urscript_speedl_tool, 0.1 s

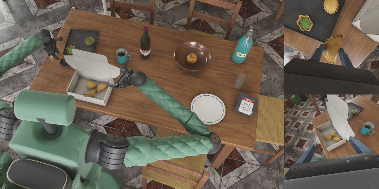R -156 1502 970, -66 61 44, 55 0 83, 110. L -584 1667 1262, 17 98 2, 6 1 -100, 50. Base. Camera 1809, 0 87 50, 100 0 0

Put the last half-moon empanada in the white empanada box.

speedl(in_tool([0.000, 0.000, 0.000, 0.00, 0.00, 0.00]), a=5) # right
rq_move(0) # right
speedl(in_tool([-0.100, 0.202, -0.099, -0.01, 0.01, -0.11]), a=5) # left
rq_move(143) # left
set_base([0.000, 0.000, 0.00])
